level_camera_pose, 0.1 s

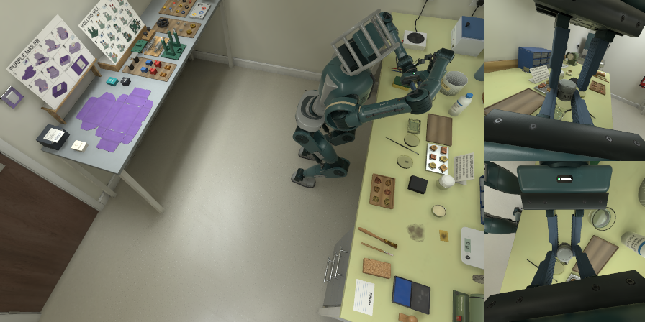R 826 1181 1004, 1 100 0, 94 -1 33, 35. L 827 1209 1004, 11 6 -99, -99 0 -11, 24. Base. Camera 2184, -7 88 47, 100 8 0
R706795501501600500594499533035 L707802501511506401401500489024 B500500500

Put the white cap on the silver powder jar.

R706795501501600500571499570035 L707802501511506401401500489000
